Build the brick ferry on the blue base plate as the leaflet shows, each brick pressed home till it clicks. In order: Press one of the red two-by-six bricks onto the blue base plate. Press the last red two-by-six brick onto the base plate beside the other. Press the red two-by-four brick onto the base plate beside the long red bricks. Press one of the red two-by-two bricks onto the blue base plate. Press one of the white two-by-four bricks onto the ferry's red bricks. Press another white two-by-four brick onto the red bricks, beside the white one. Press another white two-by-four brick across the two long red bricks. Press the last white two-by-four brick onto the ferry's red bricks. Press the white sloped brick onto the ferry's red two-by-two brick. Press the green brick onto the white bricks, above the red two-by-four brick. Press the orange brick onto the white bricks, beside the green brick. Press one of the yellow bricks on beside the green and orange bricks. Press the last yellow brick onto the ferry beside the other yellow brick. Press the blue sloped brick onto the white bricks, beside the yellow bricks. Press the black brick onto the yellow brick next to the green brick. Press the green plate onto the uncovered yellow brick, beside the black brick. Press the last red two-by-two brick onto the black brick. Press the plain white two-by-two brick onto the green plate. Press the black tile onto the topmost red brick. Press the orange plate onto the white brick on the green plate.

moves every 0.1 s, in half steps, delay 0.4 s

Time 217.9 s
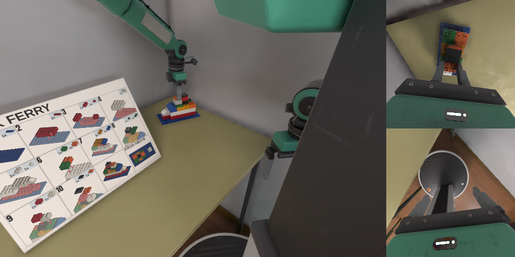C534 R565602340500600499599500512110e635540281 L486603458500600499542499409031e438491402

hold
L499508496
L501502498500500500512
L501500498
hold
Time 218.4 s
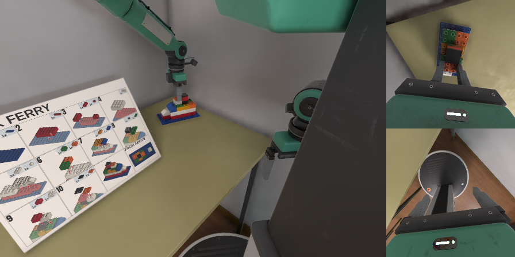C534 R565602340500600499599500512110e635540281 L486604458500600500542500409031e438492402

hold
hold
L499494498
L499492498
L500476500
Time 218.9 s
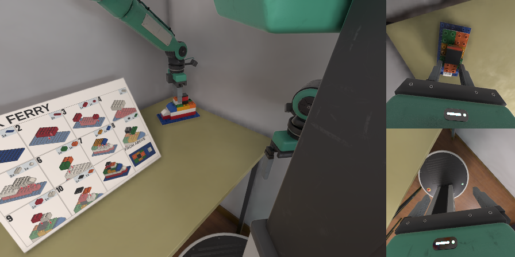C534 R565602341500600499599500512110e635540281 L486605458500600500542500409043e438492402

L499458498500500500537
L501436498e480456503
L501420498e476444503
L501414498e475444501
L499418498e477450498
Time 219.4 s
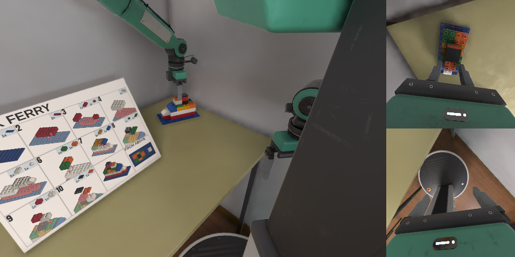C534 R565602341500600499599500512110e635540281 L486601458500600500542500409044e437490402

L501432498
L501450498
L501472498
hold
hold
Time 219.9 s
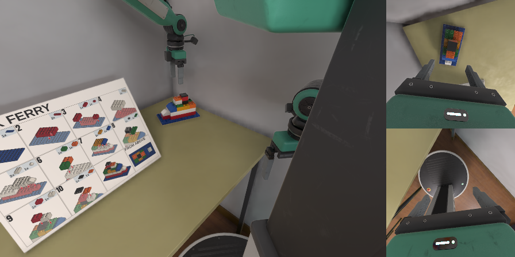C534 R565602340500600499599500512110e635540281 L486580458500600500542500409080e430476402

hold
hold
hold
L501500498
hold
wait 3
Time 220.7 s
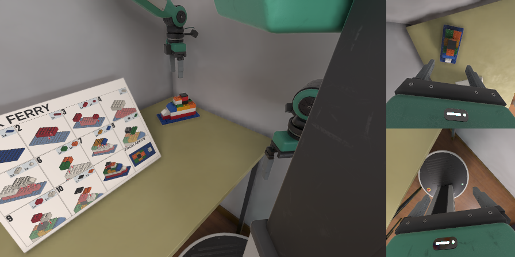C534 R565602341500600499599500512110e635540281 L486575458500600500542500409080e428473402

hold
hold
hold
hold
hold
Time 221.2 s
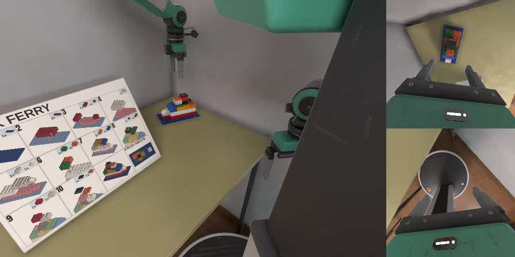C534 R565602340500600499599500512110e635540281 L486575458500600500542500409080e428473402

hold
hold
hold
hold
hold
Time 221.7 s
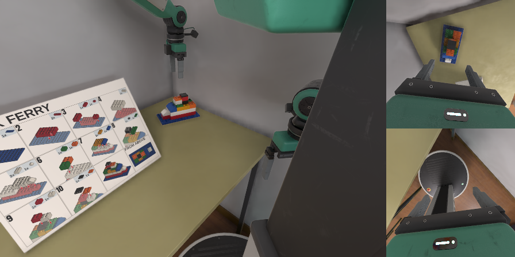C534 R565602340500600499599500512110e635540281 L486575458500600500542500409080e428473402

done
